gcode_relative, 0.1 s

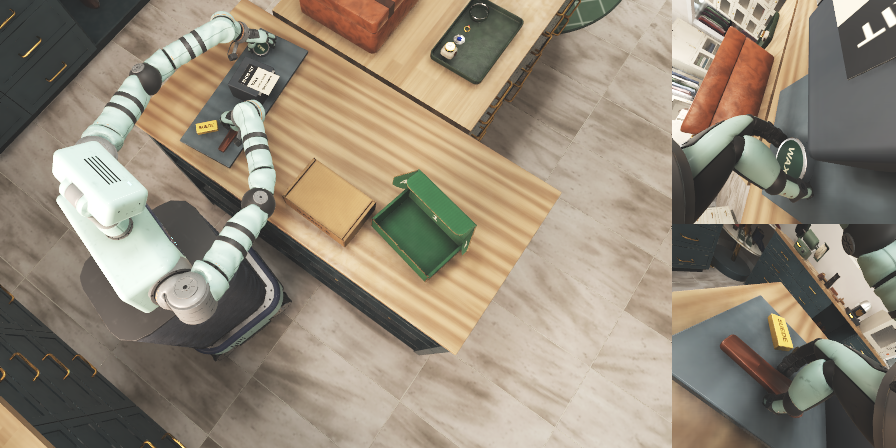R 434 227 26, -1 0 -100, -30 95 0, 35, tips 13 17 104, 18 64 105, 4 66 105. L 688 421 26, 8 19 -98, -93 38 0, 64, tips 13 -2 105, 18 -78 106, 3 -79 105. Base. Camera 284 -591 1444, 14 24 -96, 78 -62 -4

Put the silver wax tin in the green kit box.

T1 G91 G1 X0.0 Y0.0 Z0.0 A0.0 B0.0 C0.0 S38.5
T1 M100 (thumb) -0.9 -5.8 0.3
T1 M100 (index) 0.0 3.6 0.2
T1 M100 (middle) 0.0 1.1 0.5
T2 G91 G1 X0.3 Y-0.2 Z-0.4 A0.0 B0.0 C0.0 S65.2
